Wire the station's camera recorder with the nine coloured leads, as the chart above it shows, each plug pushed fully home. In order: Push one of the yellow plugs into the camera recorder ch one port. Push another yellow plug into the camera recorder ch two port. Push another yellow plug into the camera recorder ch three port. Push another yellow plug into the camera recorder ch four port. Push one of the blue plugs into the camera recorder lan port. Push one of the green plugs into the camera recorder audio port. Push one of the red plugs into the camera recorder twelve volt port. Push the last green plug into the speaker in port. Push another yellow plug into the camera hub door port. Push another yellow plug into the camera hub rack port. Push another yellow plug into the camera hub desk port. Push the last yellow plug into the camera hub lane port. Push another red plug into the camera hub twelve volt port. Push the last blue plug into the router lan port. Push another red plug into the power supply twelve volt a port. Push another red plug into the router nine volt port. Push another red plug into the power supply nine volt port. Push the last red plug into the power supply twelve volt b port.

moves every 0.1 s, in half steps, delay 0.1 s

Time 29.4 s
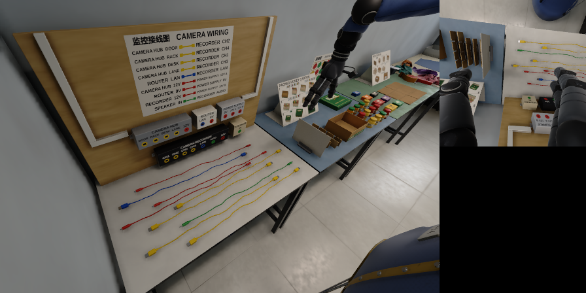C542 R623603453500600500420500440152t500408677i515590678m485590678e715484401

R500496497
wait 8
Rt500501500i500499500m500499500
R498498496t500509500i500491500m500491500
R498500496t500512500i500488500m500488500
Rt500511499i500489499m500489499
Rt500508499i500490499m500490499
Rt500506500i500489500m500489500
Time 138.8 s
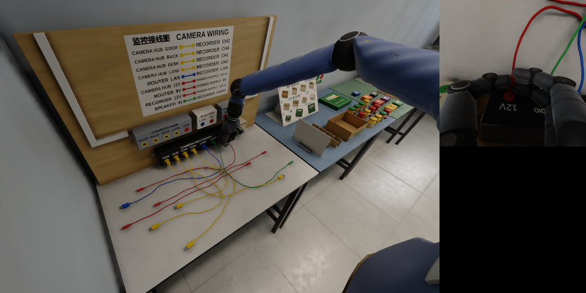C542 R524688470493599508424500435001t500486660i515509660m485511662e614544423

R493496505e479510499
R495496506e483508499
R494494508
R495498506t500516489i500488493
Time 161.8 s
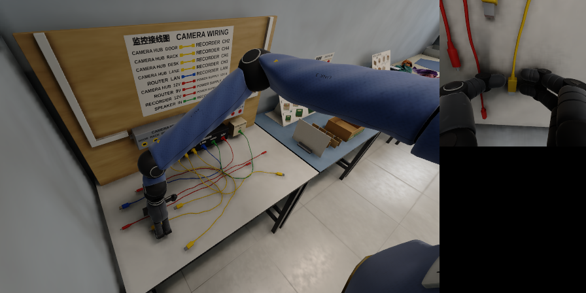C542 R448703348490599493558500418024t500476659i515522659m485523660e533554396

Rt500505500i500496501
R499500497i500496501m500495500
Rt500503500i500495501m500494500
Rt500503500i500495501m500495500
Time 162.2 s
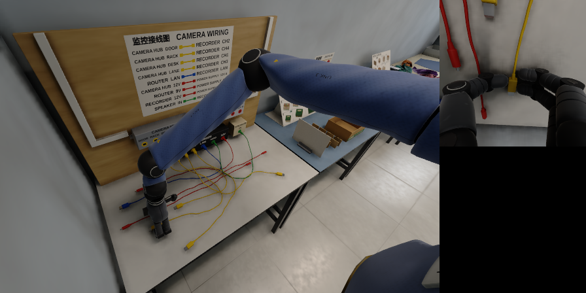C542 R448703348490599493558500418015t500481659i515518660m485518660e533554396

R500500500t500503500i500495501m500498500
Rt500498499i500495500m500500499
Ri500495500
Ri500495500m500500499
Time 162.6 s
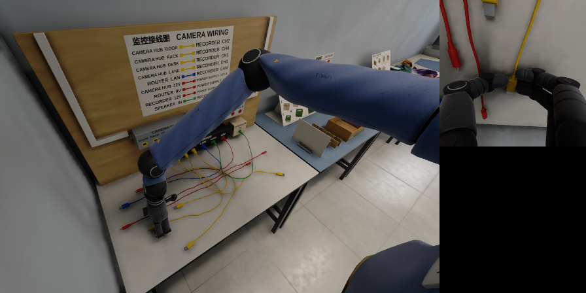C542 R448703348490599493558500418011t500482659i515513660m485516661e533554396

Ri500495501
hold
Rt500505499i500498499m500497499
Rt500513495i500493496m500491496
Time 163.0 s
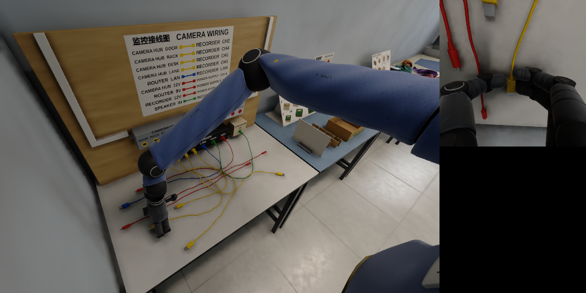C542 R448703348490599493558500418011t500479658i515508660m485516660e533554396

R499500497t500519490i500488492m500485493
Rt500519488i500486491m500484491
Rt500519488i500485491
Rm500484492
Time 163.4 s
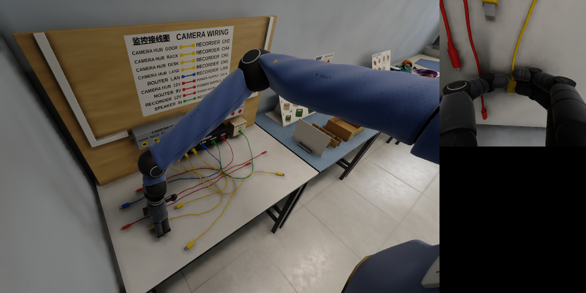C542 R448703349490599493558500418006t500483658i515508659m485515659e534554396

R501490498
R501478498
R499452497t500518489i500486492
R499436497t500515492i500489494m500487494
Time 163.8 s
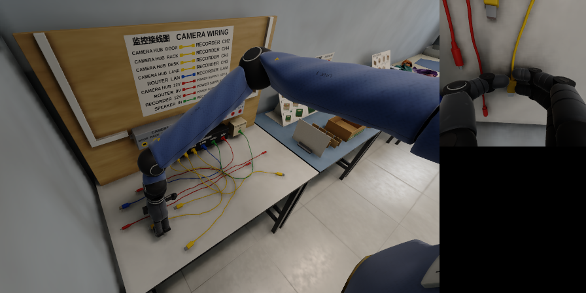C542 R448700349490599493558500418006t500483658i515508659m485514660e534553397

R499452497
R499480497t500517490i500487493m500485493
Rt500519488i500485491m500484491
hold
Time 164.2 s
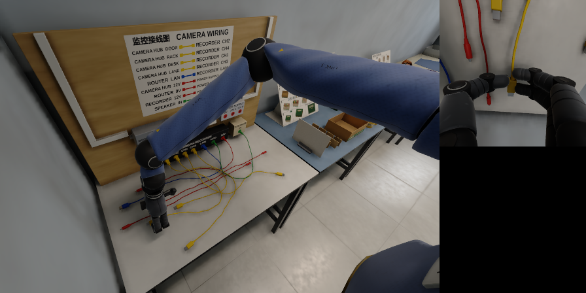C542 R448692348490599493558500418006t500483659i515508660m485515660e535547399

hold
R499476506500512500500t500518489i500486492m500485492
R497454516498528499500t500514492i500489494m500487494e513480511
R493438532499542497500t500515491i500488493
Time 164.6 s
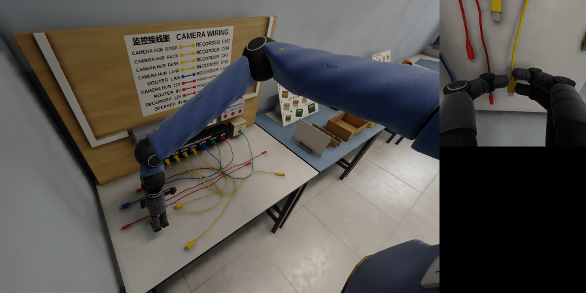C542 R448691349490599493555500416006t500483659i515508660m485515660e536547399

R488436543499550497500t500517489i500486492m500485492
R488438554499556497500t500519488i500485491m500483491
R488442558498558499500t500520488i500484491
R488444558498556499500
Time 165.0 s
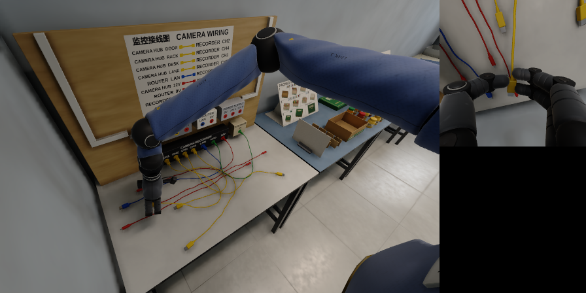C542 R445677360489599497518498402006t500483659i515508660m485514660e541542403

R489444561498556499500e521484512
R487444560498556499500e515482510
R486446562498556499500e512484508
R486452562498556499500
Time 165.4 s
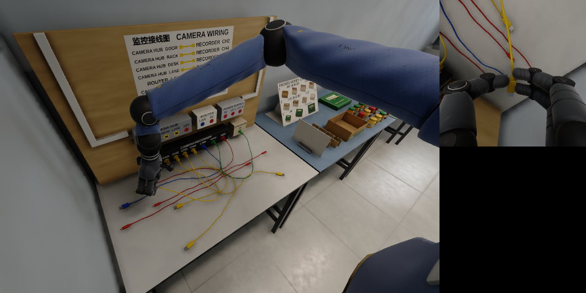C542 R443666373488599499476497403006t500483659i515508660m485515660e546538406

R484446566498556499500
R485454564498556499500
R481454567499554502500
R482456571500550500500
